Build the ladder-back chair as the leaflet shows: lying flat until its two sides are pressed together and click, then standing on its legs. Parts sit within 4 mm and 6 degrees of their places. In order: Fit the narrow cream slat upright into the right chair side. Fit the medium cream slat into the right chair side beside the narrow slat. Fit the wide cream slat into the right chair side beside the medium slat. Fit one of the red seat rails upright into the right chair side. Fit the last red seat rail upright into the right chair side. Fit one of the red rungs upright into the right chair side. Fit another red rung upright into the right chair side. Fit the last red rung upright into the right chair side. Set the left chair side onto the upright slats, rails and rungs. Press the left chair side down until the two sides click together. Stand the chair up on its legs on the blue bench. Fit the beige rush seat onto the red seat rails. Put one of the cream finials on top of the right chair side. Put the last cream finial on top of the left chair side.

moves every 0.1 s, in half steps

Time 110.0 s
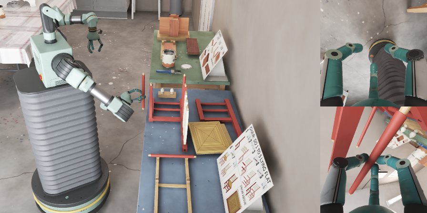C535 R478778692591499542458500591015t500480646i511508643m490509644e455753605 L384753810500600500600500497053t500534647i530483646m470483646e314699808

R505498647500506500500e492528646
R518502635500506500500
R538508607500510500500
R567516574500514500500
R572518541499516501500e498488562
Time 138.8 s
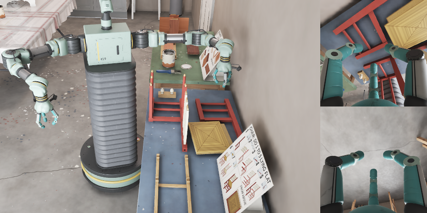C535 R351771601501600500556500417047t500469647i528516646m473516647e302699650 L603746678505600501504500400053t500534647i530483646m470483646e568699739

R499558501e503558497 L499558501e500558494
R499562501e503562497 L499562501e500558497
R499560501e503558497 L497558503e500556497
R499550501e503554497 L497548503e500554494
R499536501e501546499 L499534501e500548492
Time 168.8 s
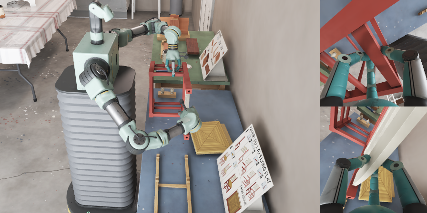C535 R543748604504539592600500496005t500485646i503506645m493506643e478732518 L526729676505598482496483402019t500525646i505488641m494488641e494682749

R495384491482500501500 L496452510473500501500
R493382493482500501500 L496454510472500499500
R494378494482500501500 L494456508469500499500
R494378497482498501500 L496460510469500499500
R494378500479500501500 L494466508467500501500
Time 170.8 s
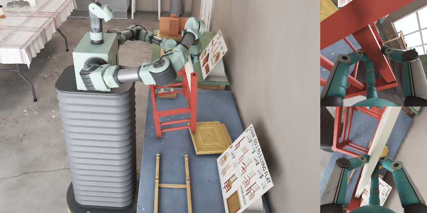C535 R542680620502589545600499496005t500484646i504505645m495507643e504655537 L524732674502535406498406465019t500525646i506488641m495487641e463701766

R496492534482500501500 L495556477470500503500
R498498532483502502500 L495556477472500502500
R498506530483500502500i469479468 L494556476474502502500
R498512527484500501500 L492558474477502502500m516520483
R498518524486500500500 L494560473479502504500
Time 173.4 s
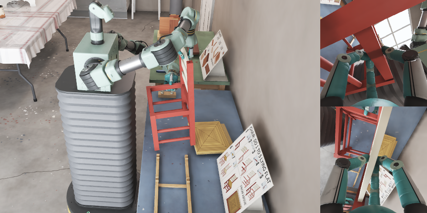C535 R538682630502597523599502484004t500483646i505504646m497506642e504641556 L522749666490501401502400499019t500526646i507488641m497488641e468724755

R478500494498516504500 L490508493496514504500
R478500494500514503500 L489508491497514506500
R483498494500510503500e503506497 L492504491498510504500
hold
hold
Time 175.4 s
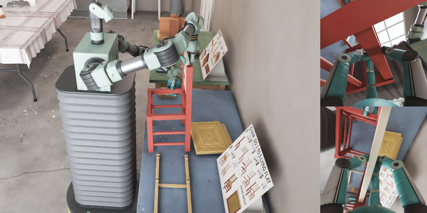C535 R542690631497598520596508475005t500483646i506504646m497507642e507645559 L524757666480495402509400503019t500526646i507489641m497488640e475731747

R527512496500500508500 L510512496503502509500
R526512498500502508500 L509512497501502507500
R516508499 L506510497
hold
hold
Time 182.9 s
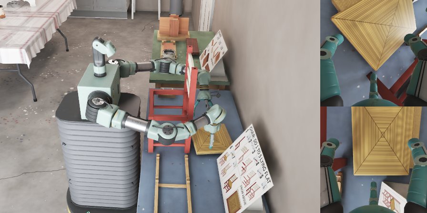C535 R574787604498589545591521464142t500418646i571541646m429541646e511745550 L577792658504582443508443418134t500575646i564463647m435463647e512741724

hold
hold
hold
hold
R497514497 L497514500
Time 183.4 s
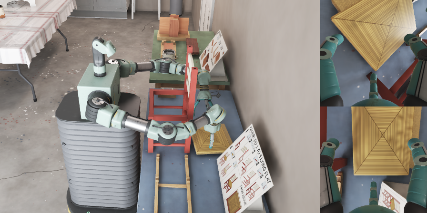C535 R574787604498589545591521464142t500418646i571541646m429541646e511745550 L577792658504582443508443418134t500575646i564463647m435463647e512741724

R497530494501502499500 L497528500
R499544493 L499540499
R499544493 L499540499
R497542494 L499538499
R496538498 L497536500
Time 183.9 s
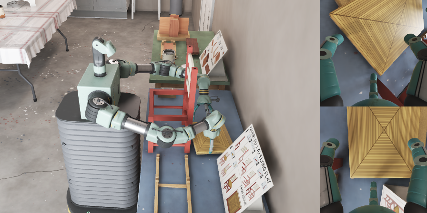C535 R575796603498589546591521463142t500418646i571541646m429541646e510749550 L578801658503582443508443418134t500575646i564463647m435463647e512745723

R496538498 L497534500
R497532500 L497532497
R496522501 L499522493
R496510504 L499510487
R497500506 L499500484
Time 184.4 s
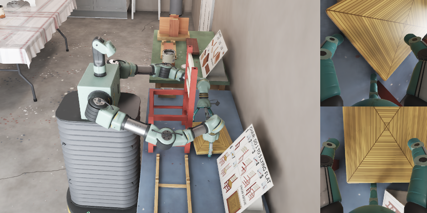C535 R574802604498589546591521463142t500418646i571541646m429541646e509753551 L578806657504582443508443418134t500575646i564463647m435463647e512748721

R497496506 L498498486
R496496504
L497498494
L496498496499500499500i500501500
hold
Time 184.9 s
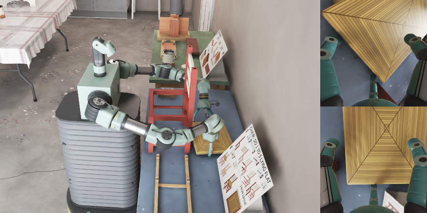C535 R574802604498589546591520463142t500418646i571541646m428541646e509753551 L578806656504582443508443418135t500575646i565461647m435462647e512748720

L497496497
R497498500m501499501 Li500502500m501502500
R498498504 L497496491
R498498510m502499501 L498496486i500503500
R497498514 L498496483
R495498515 L496496482m501503500
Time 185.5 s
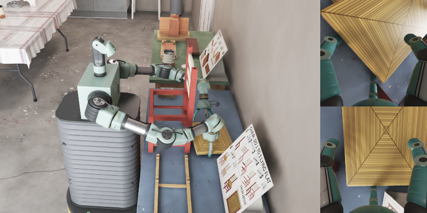C535 R575802605498589545591520463142t500418646i571541646m424543644e510753552 L578806655504582443508443418135t500575646i565461646m435461646e512749720

R497498514m507497503 L495496483i499504501
R497498514m510495504 L495496483m500505500
R497498514m513494506 L496496484i498506502m500506501
R497496514m516492507 L498494483m500507502
R497488514m518491509 L496488482i497508502m500508502
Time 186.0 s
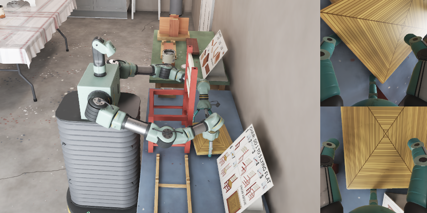C535 R575802607499590544591520462142t500418646i571541646m419546641e510753553 L578806654504583444508444418137t500575646i566459646m435459645e513748719

R497480514m521490510 L496478479i497509502m500509502
R497466514m524488511 L495466480i497510502m500510501
R495452515m528486512 L496452482496500498500i497511502
R495438518m531484513 L496440482i497512502m500511501
R494430520m534483513 L496430482i496513502m501512502
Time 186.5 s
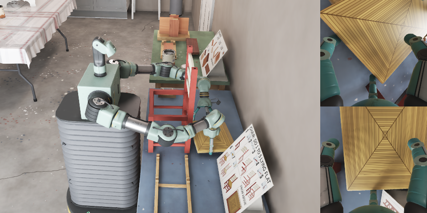C535 R575796607499590544590520462142t500418646i571541646m416548640e511749553 L578800653504583444509444418137t500575646i566459646m435459645e513745720

R494428520m537482513 L495426480m501513502
R494430520m540480514 L495428480i496514503
R494448520m542479513 L495448480i496515503m501515503
Rm544478513 L495468480i496516503
Rm546476513 Li496517503m501516503
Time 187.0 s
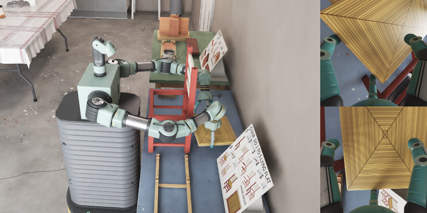C535 R576785606499590543590519462142t500418646i571541646m418547640e512743552 L578789653505583444509444418137t500575646i565459646m435459646e514739721

Rm548475513 Li496518503m502517503
Rm550474512 Lm502518502
Rm551473511 Li495519503
R491488525508496500500 Li495520503m502519502
R491484525m549474511e504494518 L494486476e506500486
R492474527e504486518 L494476476i494520502m501520501e506490486
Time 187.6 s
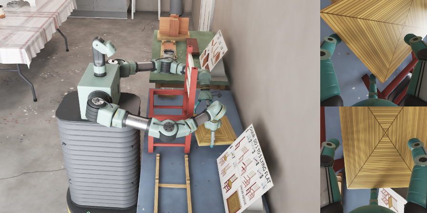C535 R576785606499591542590519462142t500418646i571541646m421546642e512742552 L578788653505583445509444417136t500575646i566460646m435460646e514738721

R492462527e502476517 L494462476i494521502m501520501e506478486
R492452527e502466517 L494452476m501520501e506470486
R491440528e502458517 L494442476i494521502m502520501e506460486
R492436527e502454517 L495438474e507458485
R491440528e502458517 L495440474m502519502e507460485
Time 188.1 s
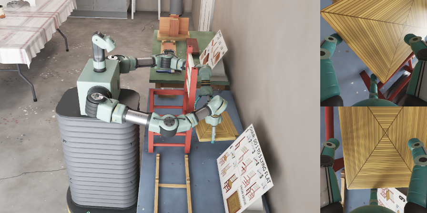C535 R576776606499591541590519462142t500418646i571541646m421546642e513733552 L578780653505583445509445417135t500575646i565462646m435463646e514730721

R491448528e502462517 L495448474i493520502m502519502e507464485
R491452528e502466517 L494452473e506468483
R492452527e502464517 L494452473e506468483
R492448527e502462517 L492448474i493520502m503519502e507464485
R491450528e502464517 L492450474i493520503e507466485
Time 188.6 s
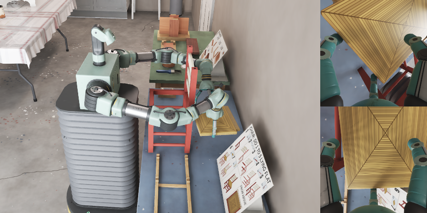C535 R576766606499591541590519462142t500418646i571541646m421546642e513724552 L578770653505583445509445417134t500575646i565463646m434463646e514720721

R491452528e502466517 L492452474e507468485
R491456528e502468517 L494456473e506470483
R491454528e502466517 L495452474m504519503e506468483
R491450528e502464517 L495450474e506466483
R491450528e502464517 L494450473e506466483
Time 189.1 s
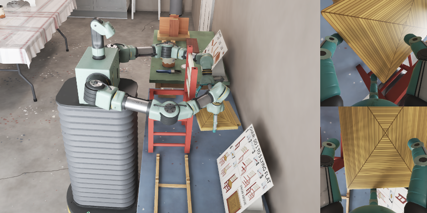C535 R576757606499591541590519461142t500418646i571541646m421546642e513715552 L578761653505583445509445417134t500575646i565463647m434463647e514711722

R491452528m550475511e502466517 L494452473e508466482
R491454528e502466517 L494454473e506470483
R491452528e504464518 L494452473e506468483
R491448528e504462518 L492450474m505519502e506466483
R491446528e502460520 L492446474e506464483
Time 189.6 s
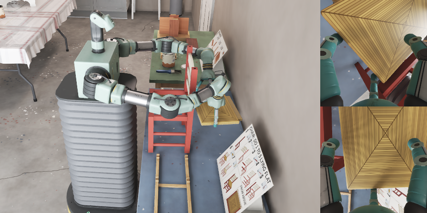C535 R576748606499591541590519461142t500418646i571541646m420546642e513706552 L578752653504583445509445417134t500575646i565463647m435463647e514702722

R491444528e502458520 L492444474m505518501e506460483
R491440528e504454518 L494440473e508456482
R491446528e502458517 L494446473i492519502e508460482
R489448527m549474511e502460517 L494448473e508462482
R489444527e502458517 L494444473e506460483
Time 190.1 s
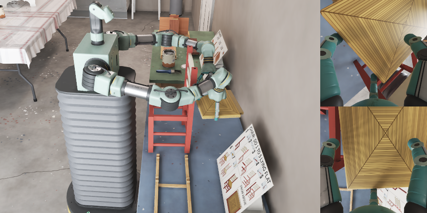C535 R576738606499591541590519461142t500418646i571541646m421546642e512695552 L578742653505583445509445417134t500575646i565463646m435463646e514692722

R491442528e504454518 L495440474e506458483
R491446528e504458518 L494444476e506460483
R491448528e502460520 L492448474i491519502e506462483
R491450528e502460520 L492450474i491519503e508462482
R491456528e502462520 L494456473m505517503e508466482
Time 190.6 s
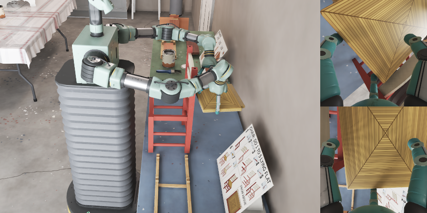C535 R576727606499591541590519461142t500418646i571541646m420546642e512685552 L578731653505583445509445417134t500575646i565463646m435463646e514681722

R491466528e502474520 L494466473e508476482
R489478527 L494480473
hold
hold
hold
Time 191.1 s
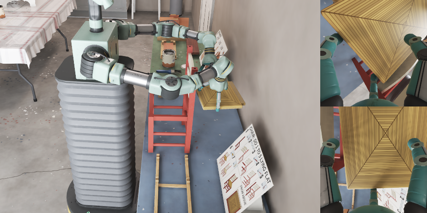C535 R576724606499591541590519462142t500418646i571541646m420546642e512681552 L578728653505583445509445417134t500575646i565463647m435463647e514677721

hold
L492488474i490519502m506517502
Li490519503
R486466532510498499500 L493466481494504497500
R483436538511502497500 L495436489494506497500
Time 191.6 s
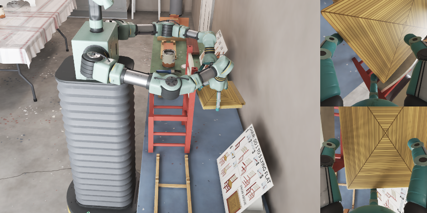C535 R576722606499591541590519461142t500418646i571541646m420546642e512681552 L578726654505583445508445417134t500575646i565463647m435463647e514677722

R478406543511504495500 L494406497494508494500i490518503
R476396545511504495500m549474511 L493396498494510494500
R475392546510504496500 L493392498494510494500
R476394545510504496500 L494394500494510494500
R476396545510504496500 L494394500494510494500
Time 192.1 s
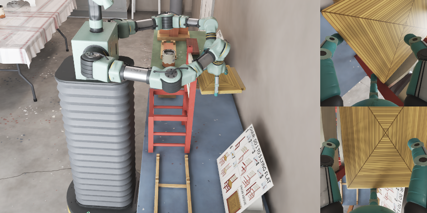C535 R573702611505591542588515456142t500418646i571541646m421545642e513670549 L579705659504583445502445417134t500575646i565463647m435463646e513665724

R479396542510504496500 L494396497494510494500m507517502
R479396539510504496500 L493394496
R481394535509502495500 L492394491496508496500
R482394531 L490392487494506494500i490517502
R484394526509498495500m548475510 L491394484
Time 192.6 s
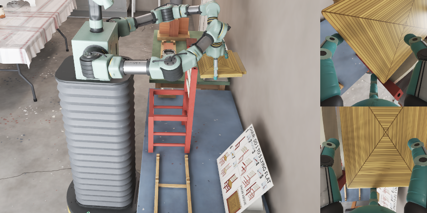C535 R571681614510590542587512452142t500418646i571541646m422545643e512657550 L579684662505583444496445417133t500575646i564463647m435463646e513653722

R485394522 L491394481494504494500
R485396519509498495500 L489394480i491517502
R480404519 L482402478496502496500
R470416518509496495500 L471414478496502496500m508516503
R451434519509496497500 L451434478i491516503
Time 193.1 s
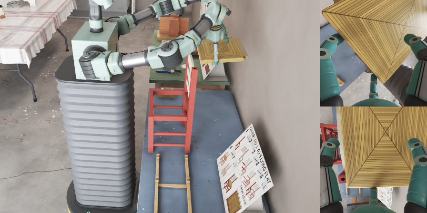C535 R569661614513590542587509452142t500418646i571541646m423544644e510643553 L577664662507583444494445417133t500575646i564464647m435463646e511641719

R433452517 L433452478
R415470518 L414470479
R401482517508496503500 L401484480494502503500m508517503
R393492516m547476509 L396492480
R392496514 L393498480
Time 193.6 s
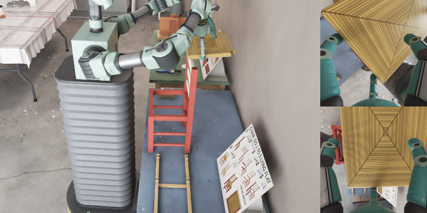C535 R551657615513590542587510452142t500418646i571541646m423544644e506639543 L560660662507583444494445417134t500575646i565463647m435462646e504640731

R392498514508496503500 L393498483494502503500
R394498513508496506500 L393500483496502504500m508518503
R392498511 L394498485
R392498511 L394498485496502504500
R392496511507496504500 L394498485i490516502m508518503
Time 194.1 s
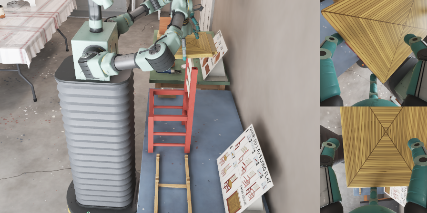C535 R529658615511590542587512452142t500418646i571541646m423544644e500636532 L538661663505583444495444417134t500575646i565463647m435462646e496644743

R394496510 L394500485
R394498510507496504500 L394500485496502501500m508519503
R395498509 L396500486496502504500
R399502510507498504500 L401504486i490515503
R408508510507498507500 L408510488496500504500
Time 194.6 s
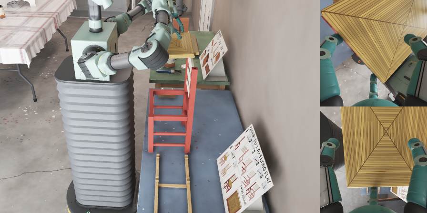C535 R508658615509590542587514452142t500418646i571541646m423544644e494631526 L516662663503583444496444417134t500575646i565463646m435462646e488646751

R423520509507498510500 L422522488496500507500
R440534510507498510500 L438536487496500510500
R463552510507498513500 L462556486495500513500
R481568509507498516500 L482574487495500515500m509519503
R496580510507498519500 L495586489495500515500
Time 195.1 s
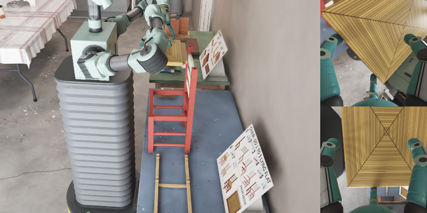C535 R498669615501591542585522453142t500418646i571541646m424544644e493634523 L506673663495583444501444417134t500575646i565463646m435462646e485652755

R504586510507498519500 L500592489495500518500
R504588510508498517500 L502594487495500515500
R504590510507500516500 L502596487497500514500m509520503
R503592509508500512500 L500596489496498510500i490516504
R500594508508500509500 L500596489496498507500
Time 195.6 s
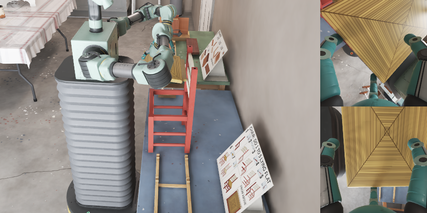C535 R499689615490590543582532453142t500418646i571541646m424545644e498649522 L507694663485582444508445417134t500575646i565463647m436463647e485662756

R498594510 L499596490
R498596510507500502500 L497598489
R500596511 L497598489
R498596510 L497598489
R497590511m545475508 L497592489
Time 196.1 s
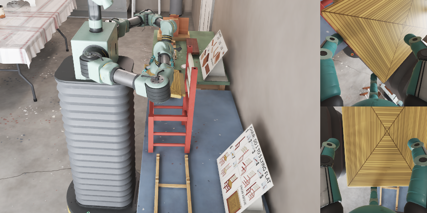C535 R500711615488590543582533453142t500418646i571541646m425544644e499665520 L508716663484581444508445417133t500575646i565463647m436463647e483672758

R496586510507500496500 L497586489496498496500i489516502
R496576510507500493500m544475508 L496576487496498493500
R496568510507500490500 L496566487496498490500
R496560510506500489500 L496558487496498487500i490515502
R494556511507500487500m544476508 L497554489498498486500m509518502
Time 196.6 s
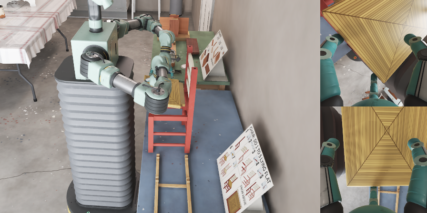C535 R500727615493590543584529453142t500418646i571541646m426543645e498678520 L508732664489582444506444417133t500575646i564464647m435464647e481680758

R495542513507500490500 L496540487497500489500
hold
Lm509517503
Li491514503
hold
Rm544477508
R500500508506498497500 L499500484494498497500i491514502
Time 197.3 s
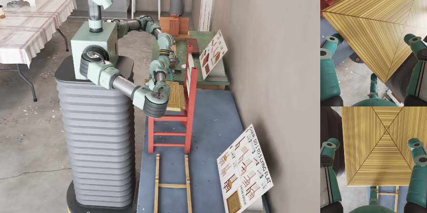C535 R500732615496590543584526453142t500418646i571541646m426542645e497683520 L508736664491583444503445417133t500575646i565463647m435463647e480682758

R504504504507498496500 L502504482494498494500i491513502
R508508503506498494500 L506508480494496494500m510516503
R510508502507498493500m543478507 L508508479496496493500
R513510505507498493500 L512510480496496493500
R517510506507498493500 L515510483496498493500
